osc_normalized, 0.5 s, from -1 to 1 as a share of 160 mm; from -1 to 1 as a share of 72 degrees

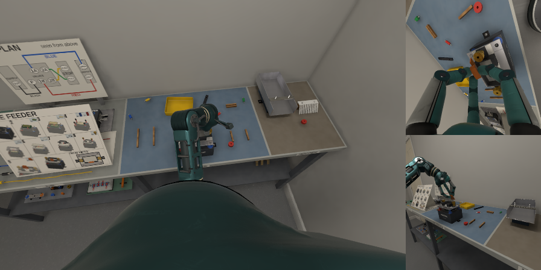R 528 -91 1052, 37 -9 -93, -43 87 -25, 12, tips 0 -12 151, 16 9 152, -11 6 151. Base. Camera 97 -11 1688, 51 -8 -86, -16 -99 0

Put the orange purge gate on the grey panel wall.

[-0.111, 0.272, -0.098, 0.051, 0.260, -0.005, 1.00, 0.000, 0.000, 0.000, 0.001, 0.000, 0.006, 0.000, 0.000, 0.000, 0.000, 0.000, 0.000]
